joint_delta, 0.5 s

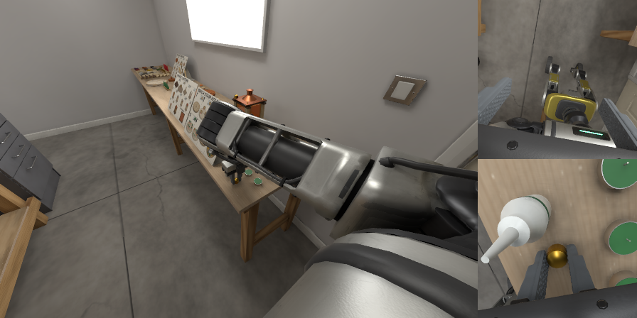R joints 89 -11 135 63 67 50 -43, 523 -321 834, 1 0 -100, -2 -100 0, 24. L joints 157 31 -107 83 146 -115 57, 305 152 1414, 0 0 -100, 0 -100 0, 110. Torso joints 488. Base. Head -35 40. Camera 110 -49 1371, 63 -44 -64, -57 -82 0

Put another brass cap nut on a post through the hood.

R584471489576487541460492 L500501500501500500500500 B500500500
